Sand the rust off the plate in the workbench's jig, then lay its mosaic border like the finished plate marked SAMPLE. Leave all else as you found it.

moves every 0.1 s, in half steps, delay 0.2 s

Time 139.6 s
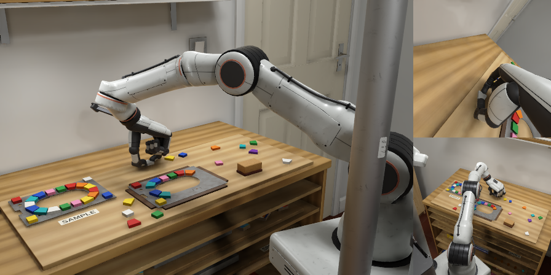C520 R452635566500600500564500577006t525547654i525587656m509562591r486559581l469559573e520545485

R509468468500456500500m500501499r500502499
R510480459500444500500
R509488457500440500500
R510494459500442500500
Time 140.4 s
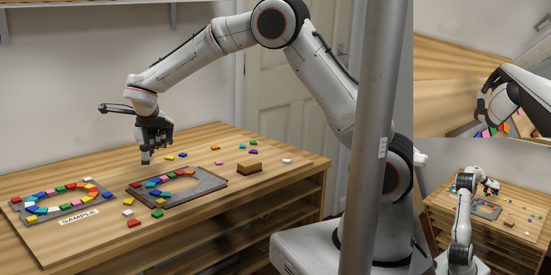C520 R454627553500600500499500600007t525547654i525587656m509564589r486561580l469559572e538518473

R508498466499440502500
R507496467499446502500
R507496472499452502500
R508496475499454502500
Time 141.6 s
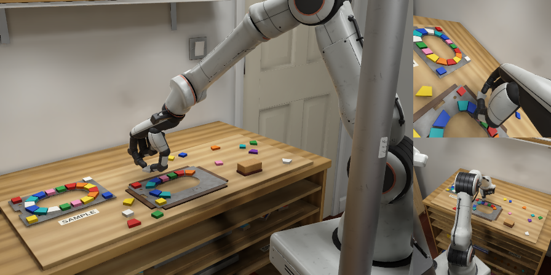C520 R456627536500600502418499557007t525547654i525586656m509564589r486561580l469559572e556507468

R503498483499472502500
R503498479499468502500
R505498475497462501500
R506496474497456501500
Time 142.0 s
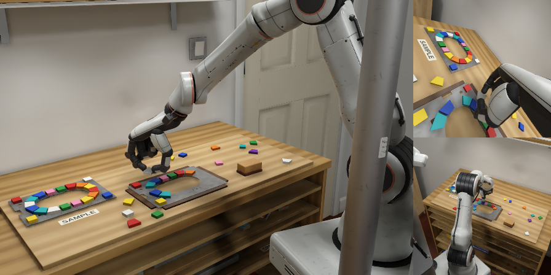C520 R457627533500600502407499538007t525547654i525586656m509564589r486561580l469559572e557506469

R506498466497448501500
R508500463498442499500
R508502458498440499500
R508504458497444501500
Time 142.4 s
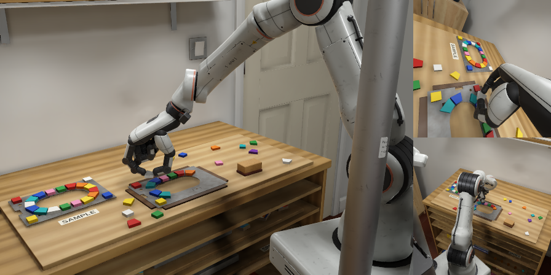C520 R458627526500600502400500503007t525547654i525586656m509564589r486561580l469559572e557507471

R507510467497454501500
R508514479498466499500
R504514489497482498500
R504512493
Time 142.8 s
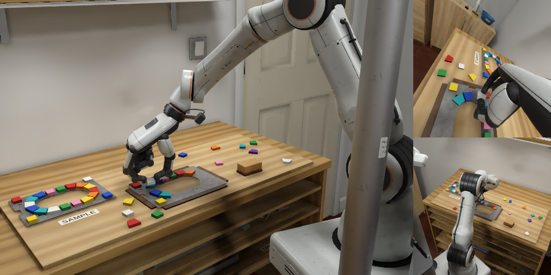C520 R459629519499600502406500466007t525547654i525586656m509564589r486561580l469559572e554509474

R504506498498498499500
hold
hold
hold
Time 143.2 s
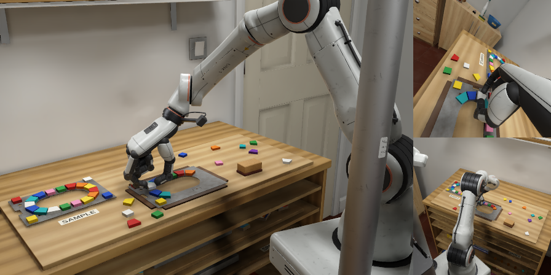C520 R459631518500600501408500461007t525547654i525586656m509564589r486561580l469559572e552511476

hold
R501502498499498502500t499506498i501493497
R501506498499496502500
R501510498
R500510500500498500500
R501508498
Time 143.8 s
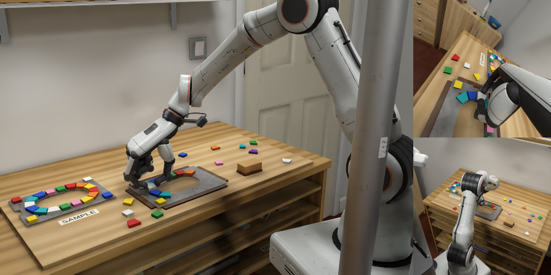C520 R459632518499600500409500459007t524547655i525586656m509564589r486561580l469559572e552512477

R503504499t501505498i501496498
Rt500502499i500498499
Rt500499500i500501500
Rt500498500i500501500
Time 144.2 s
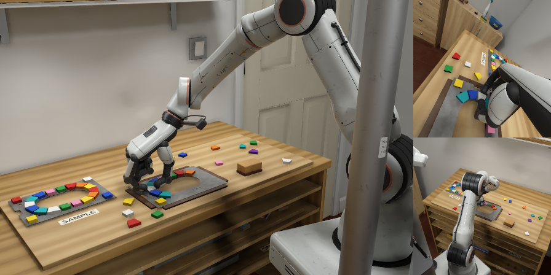C520 R459634518499600500409500458007t523547654i525586656m509564589r486561580l469559572e551512478

Rt500497501i500502500
Rt500497500i499503500
Rt500496500i499504500m500499502r500499502l500499502
Ri500504500m500499508r500500505
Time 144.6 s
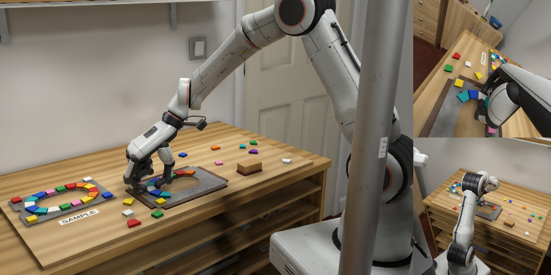C520 R459634518500600500409500459010t523545654i525587656m509564589r486561580l469559572e551513478

Rt501498500m500499508r500497508l501497507
Ri500501500m500500509r500499504l501499504
Rm500499508r500496506l502497505
Rm500499507r500497505l501498504
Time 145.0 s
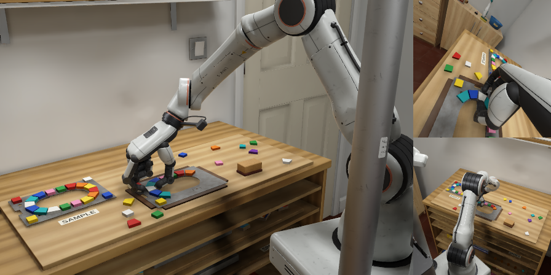C520 R459634518500600500409500459015t523541654i525592656m509563596r486560585l469557576e551513478

Rl501498504
Rr500500503
Rr500501502l500501502
hold
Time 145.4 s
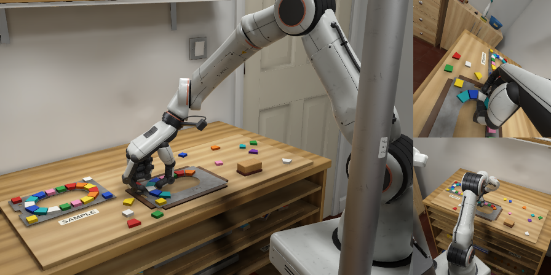C520 R459634518499600500409500459015t524541654i525592656m509562605r486556592l470554582e551513478

R503490499
R502480497l500500501
R496466484500496500500
R490462466500490500500
R479472437502480501500
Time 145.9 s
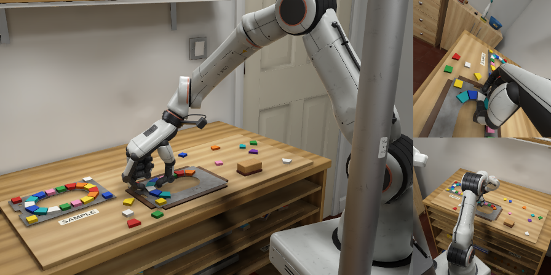C520 R459633518499600500409500459015t524541654i525592656m509562605r486557594l470555584e551512477

R469488410502470501500
R463498400500468500500
R466502404498468499500
R474512425498474499500
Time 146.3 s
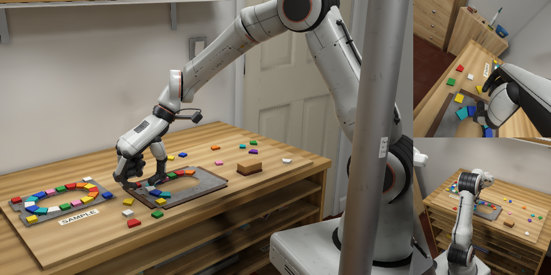C520 R455627508499600501414500449015t524541654i525592656m509562605r486557594l469555585e550510472

R482520448499482502500
R493520473
R500516488
hold
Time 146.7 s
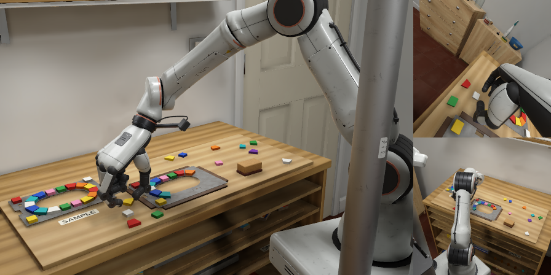C520 R448630489499600502428501431015t524541654i525592656m509562605r486557594l469555585e545512469

R502502501
R502498501
hold
hold
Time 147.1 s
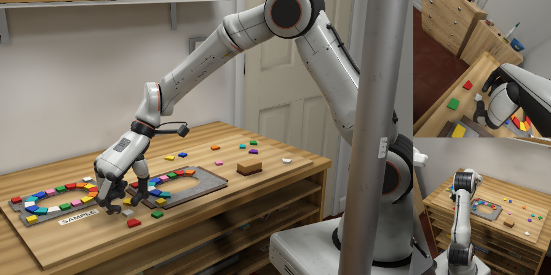C520 R447632487499600501428500430015t524541654i525592656m509562605r486557594l469555585e544513469

R502506501500498500500
R502514501
R503518499498500499500
R503516499
R503510499500500500500
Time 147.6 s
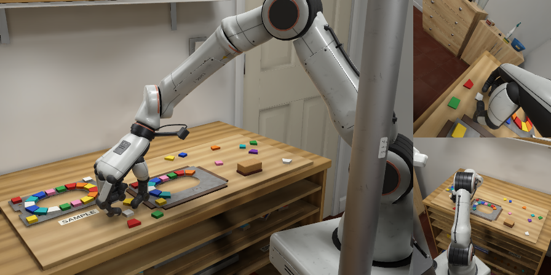C520 R447634487499600501429500430015t524541654i525592656m509562605r486557594l469555585e543514470

R503506499
hold
Ri499500501
Rt500503500i500499501
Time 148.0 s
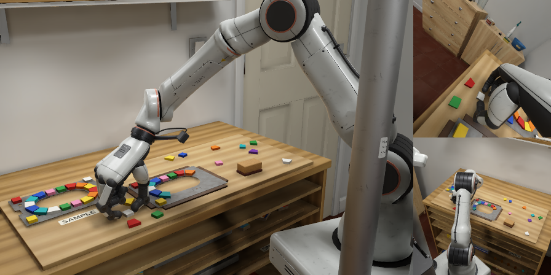C520 R447636487499600500429500430015t524541654i525592655m509562605r486557594l469555585e542515471

Rt500508500i500493501
Rt500501500i500500501
Rt500502499i500497499m500500498r500501498l501501498
Rt501504498i501494498m500500495r500500496l501501496
Rt501506498i501493498r500500496l501501496
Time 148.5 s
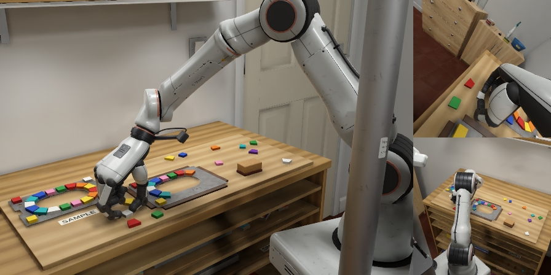C520 R447636487499600500429499430010t524545654i525590656m509562605r486557594l469555585e542515471

Rt501505499m500500495r500500496l501501496
Rt501505499i501495499m500500496r500500496l501501497
Rm500500496r500501496l501501497
Rm500500496r500501496l500501497
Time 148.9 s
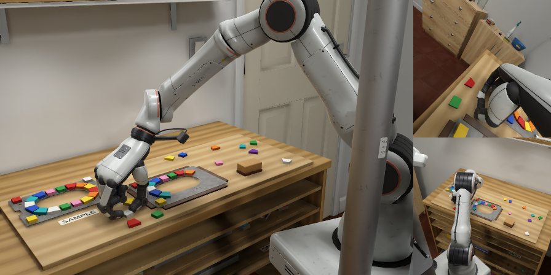C520 R447637487499600500429500430005t525548653i525587655m509562598r486557588l470557579e542515471

Rt500505498i501494498m500500496r500501496l500501497
Rm500500496r499501496l500501497
Rm500501496r499501496l500501497
R503500499
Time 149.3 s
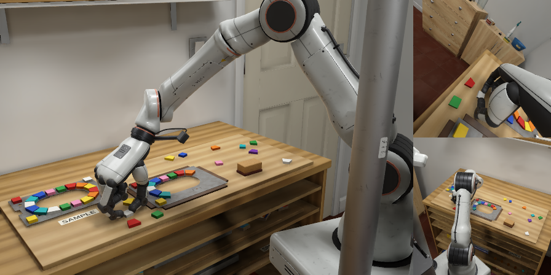C520 R447637487499600500429500430004t525549654i525587655m509562593r486558583l470558575e542515471

R503492499m500502498r500502498l500501498
R504480500
R508462509500506500500
R515452522500514500500
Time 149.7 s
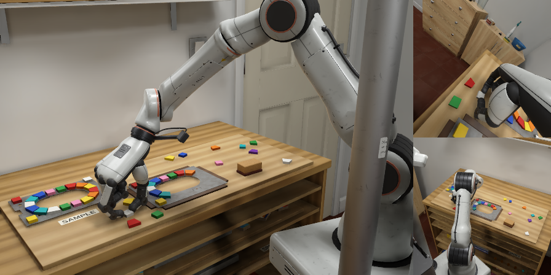C520 R447636487500600500429500430005t525548654i526586655m509564589r486560580l469560572e542514471

R532460549500532500500
R547476574500548500500
R555490585500558500500
R553496584500560500500
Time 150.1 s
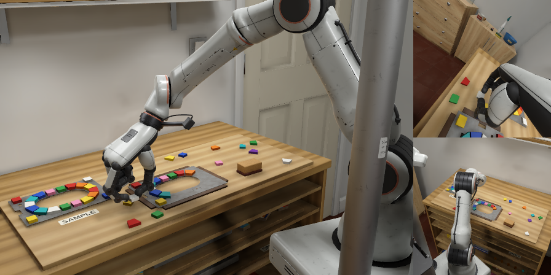C520 R452628495500600500418500443006t525548654i526586655m509564589r486560580l469560572e548510469

R549498579501558498500
R548498577503558499500
R547500574503558499500
R548500572503558499500
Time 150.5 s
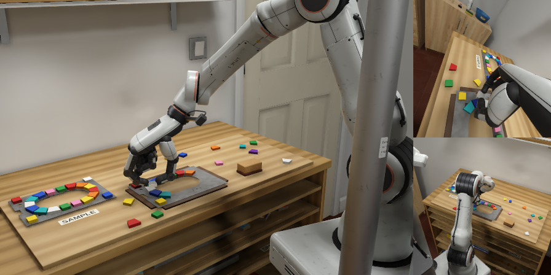C520 R463627513500600499401499484006t525548654i526586655m509564589r486560580l469560572e559505468

R547500574503560499500
R546498573503558499500
R543498569504552498500
R539498564504546498500
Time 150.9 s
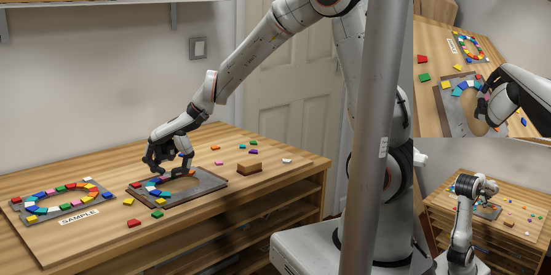C520 R471627527499600499403499523006t525548654i526586655m509564589r486560580l469560572e565503466

R536498558503542499500
R533500554503538499500
R530500548504532498500
R529500545504530498500
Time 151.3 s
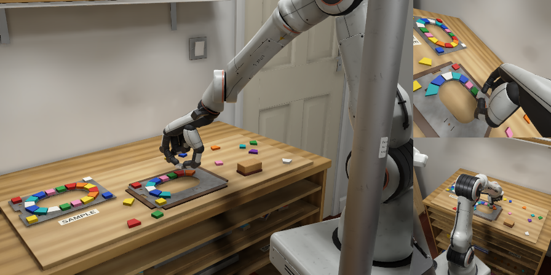C520 R481627543499600499419500559006t525548654i526586655m509564589r486560580l469560572e567502466

R528504544503528499500
R528514544503528499500
R522518534501520498500
R512516516501510498500
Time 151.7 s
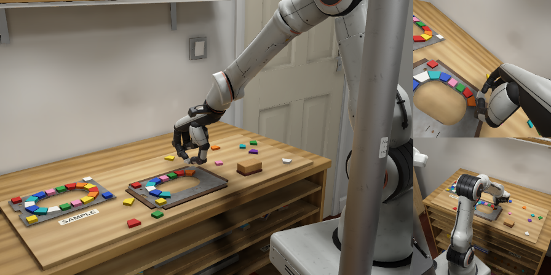C520 R487628552499600500435500576006t525548654i526586655m509564589r486560580l469560572e567502467

R506510506
hold
hold
hold
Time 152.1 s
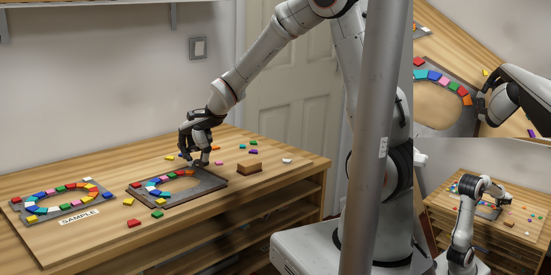C520 R489631556500600500440500580006t525548654i526586655m509564589r486560580l469560572e566504470

hold
R503504499503502499500
R503508499
R501512498501502498500
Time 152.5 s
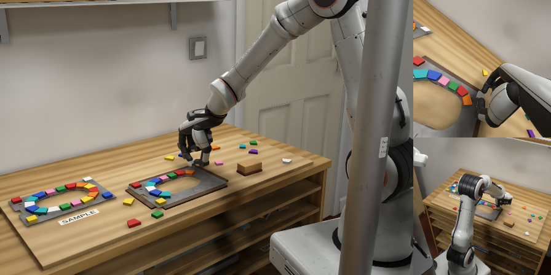C520 R489631556500600500440500580006t525548654i526586655m509564589r486560580l469560572e566504470

R500512500
R501510498
R503506499t500504499i500495499
Rt500501500i500498500
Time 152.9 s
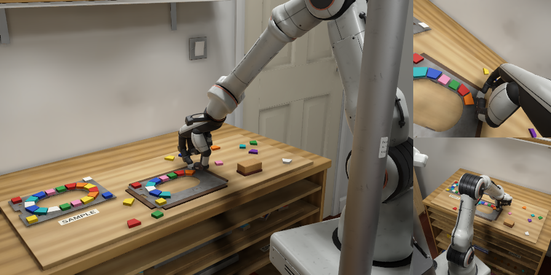C520 R489634556501600501441500581006t525548654i526586655m509564589r486560580l469560572e564504471

Rt500499500i500501500
Ri500502500
Rt500498499i500502499
Rt500498500i500503500
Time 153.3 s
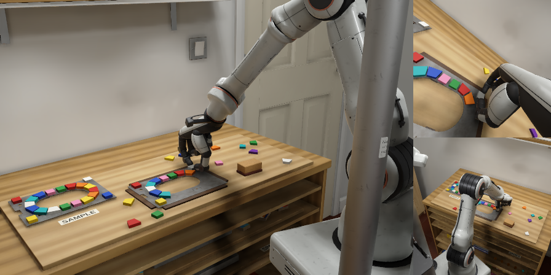C520 R489635556501600501441499581007t525547654i525587656m509564589r486560580l469560572e564505471

Rt500496500i500504500
Rt500496500i500503500m500499503r500499502l500499502
hold
Ri499500501m500499506r500500504l501498505
Rt500499501i499500501m500499508r500499505l500499504
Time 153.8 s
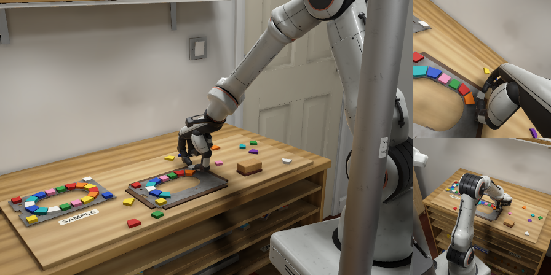C520 R489635556501600501441500581012t524544654i525591655m509564589r486560580l469560572e564505471

Rm500499508l500500504
Ri500501501m500499506r500499503l500500502
Rr500500503l501500502
Rm500500501r500500503l501500502
